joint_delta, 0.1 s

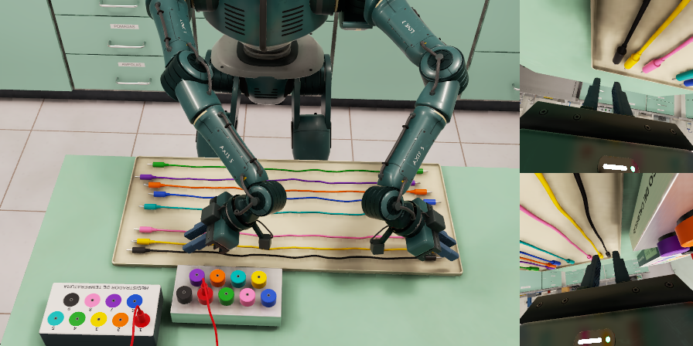R joints 87 -13 -127 32 85 -101 -48, 578 -128 53, 1 -74 -68, 100 2 -1, 23. L joints 90 30 -117 63 63 -96 -51, 571 398 51, -2 75 -67, -100 -3 0, 23. Torso joints 342. Base. Camera 1357 53 1114, -68 -3 -74, -5 100 0

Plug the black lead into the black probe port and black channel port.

R502504501508501502504500 L501499500502500498502500 B499494500
